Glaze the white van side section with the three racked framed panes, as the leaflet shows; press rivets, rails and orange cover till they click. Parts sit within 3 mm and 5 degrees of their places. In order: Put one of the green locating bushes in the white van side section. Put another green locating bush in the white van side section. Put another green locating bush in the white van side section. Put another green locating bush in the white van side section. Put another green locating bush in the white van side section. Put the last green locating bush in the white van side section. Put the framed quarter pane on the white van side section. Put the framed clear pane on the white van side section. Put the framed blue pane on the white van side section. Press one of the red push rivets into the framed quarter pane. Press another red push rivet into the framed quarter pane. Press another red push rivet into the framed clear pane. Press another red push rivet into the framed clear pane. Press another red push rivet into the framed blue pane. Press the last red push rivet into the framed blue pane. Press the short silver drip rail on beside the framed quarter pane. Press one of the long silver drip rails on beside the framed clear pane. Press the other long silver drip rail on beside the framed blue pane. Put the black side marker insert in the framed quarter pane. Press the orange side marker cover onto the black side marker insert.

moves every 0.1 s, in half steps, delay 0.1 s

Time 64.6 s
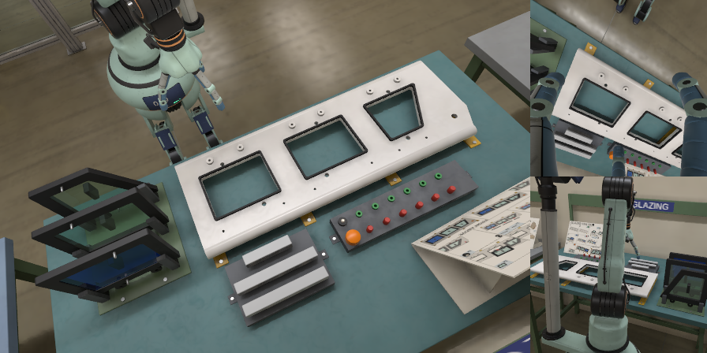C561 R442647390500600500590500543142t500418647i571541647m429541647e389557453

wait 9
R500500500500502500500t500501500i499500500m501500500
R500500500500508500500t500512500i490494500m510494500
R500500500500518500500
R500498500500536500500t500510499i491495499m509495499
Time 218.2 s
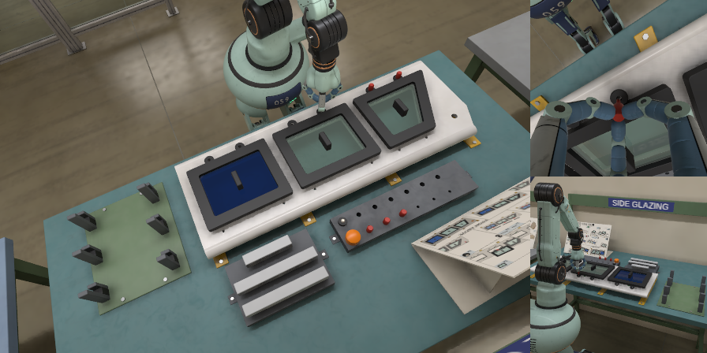C561 R523693413500600500581500441011t500487632i512506632m489506632e491567464

R500506498t500512492i482490485m518490485
R502510498
R502512500
R500512500
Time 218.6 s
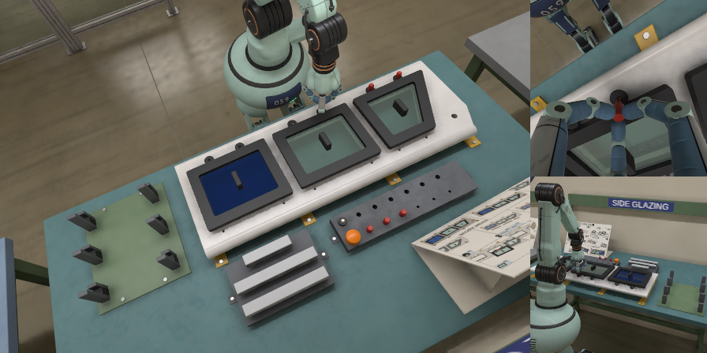C561 R523695413500600500581500441011t500487632i512506632m489506632e493567462

R500510500
R500510500
hold
hold
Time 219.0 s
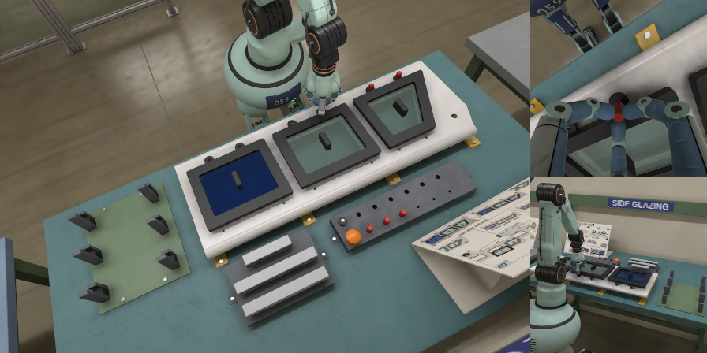C561 R523697413500600500581500441011t500487632i512506632m489506632e493568461

hold
R500512500
R500524500
R500528500
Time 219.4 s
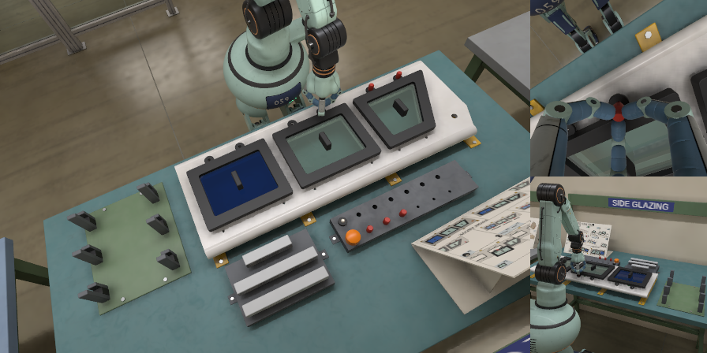C561 R523699413500600500581500441011t500487632i512506632m489506632e495568458

R500524500
Rt500513491
R500516500
R500506500
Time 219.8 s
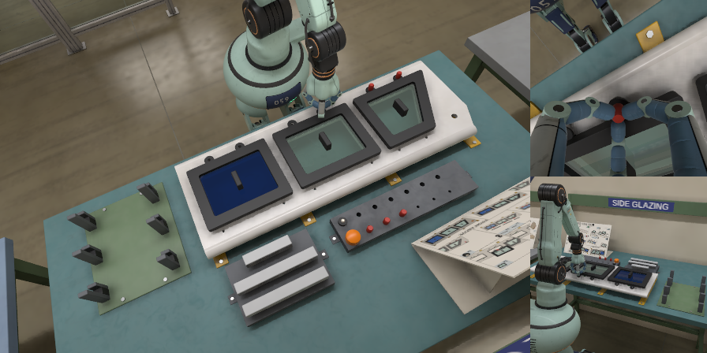C561 R523700413500600500581500441011t500486631i512506631m489506631e495568458

R500496500
R500494500
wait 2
R500500500
hold
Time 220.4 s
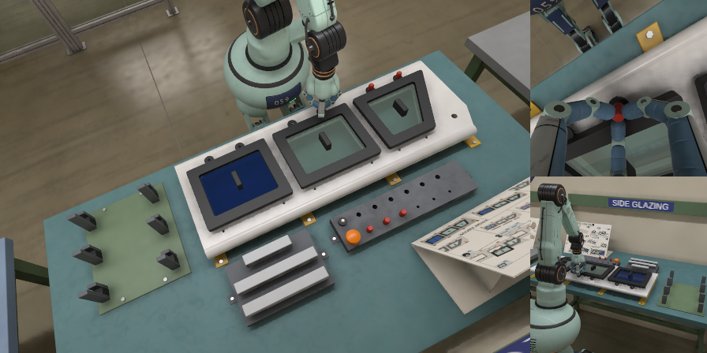C561 R523699413500600500581500441011t500486632i512506632m489506632e495568458

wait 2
Rt500511492i484491487m516491487
Rt500505497i493496495m507496495
Rt500499500i501500500m499500500
Rt500497500i502501500m498501500
Rt500495500i504502500m496502500
Rt500491501i507505500m492505500
Rt500494500
Rt500497500m496503500
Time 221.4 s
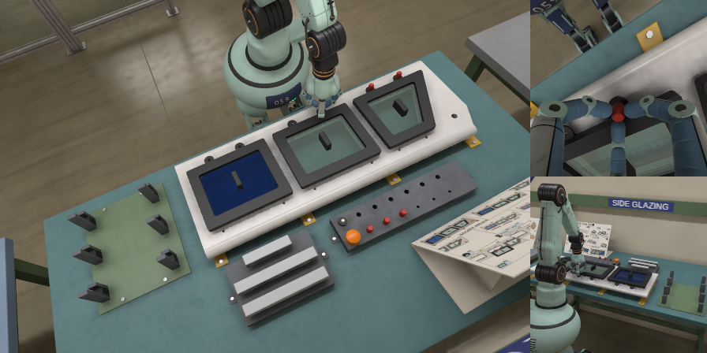C561 R523699413500600500581500441024t500479632i517510632m483509632e495568458

Ri501501500
hold
R500498500
R500480500
R502458498
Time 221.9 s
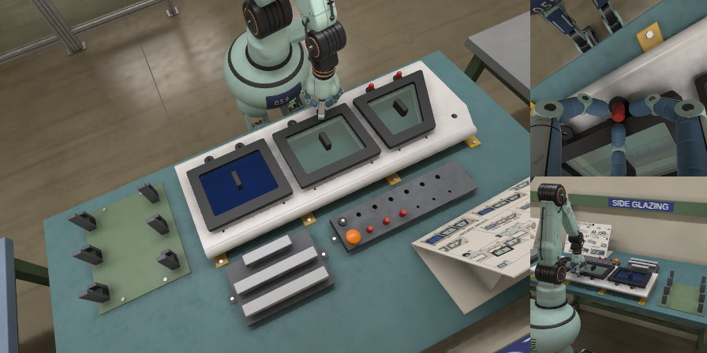C561 R523699413500600500581500441029t500478632i519511632m481511632e494568460

R510450481
R522452460
R537472436
R546496420
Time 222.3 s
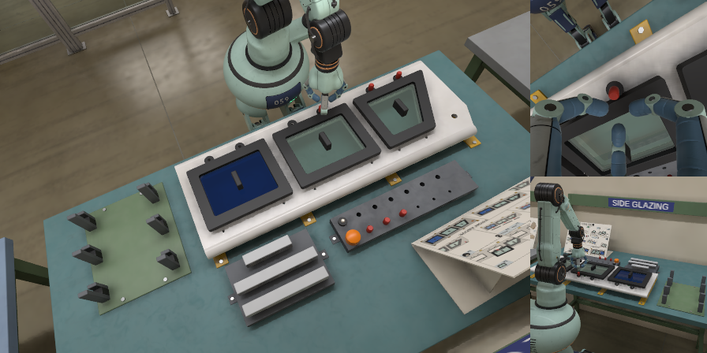C561 R526689407500600500581500441029t500478632i519511632m481511632e494568460

R549510409
R551512409
R551512409
R552512411
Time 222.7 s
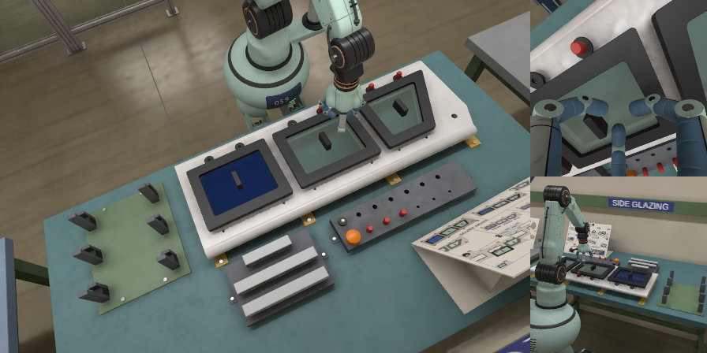C561 R537690388499600501581501441029t500478632i519511632m481511632e503574444

R549512409
R549512409
R550510411
R552510411
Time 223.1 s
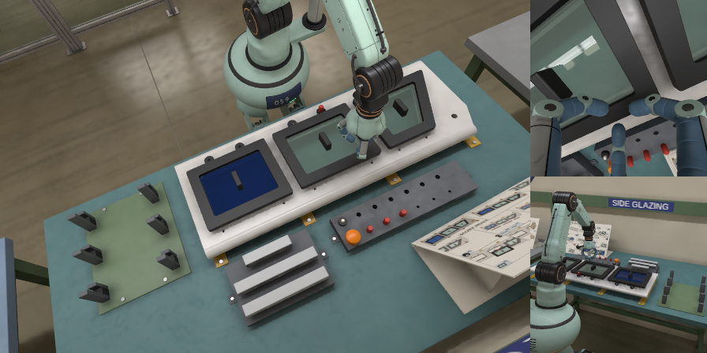C561 R548693369499600501581501441029t500478632i519511632m481511632e512584429

R550512411
R550512411
R550512411
R550512411
